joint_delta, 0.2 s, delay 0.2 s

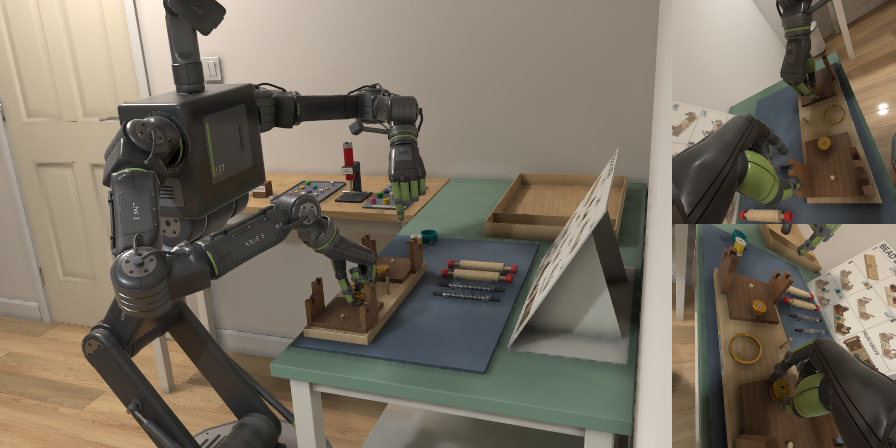R joints 43 48 -56 120 56 -64 11, 417 -108 58, 0 1 -100, 64 77 1, 3, tips 0 33 125, 29 57 125, 7 45 68, -10 42 60, -22 41 55. L joints 80 50 -79 111 92 -59 -11, 445 102 163, 0 0 -100, -35 94 0, 19, tips 15 -23 124, 15 -71 126, 6 -43 74, -10 -40 66, -22 -39 60. Torso joints 405. Base. Camera 927 -1214 608, -41 85 -31, 91 41 -9

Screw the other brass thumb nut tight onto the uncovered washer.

R500500500500500500500497t514507498i492493496m500500500r500500500l500500501 L500500500500500500500499t499500500i501500500m500500500r500500500l500500500 B500500500
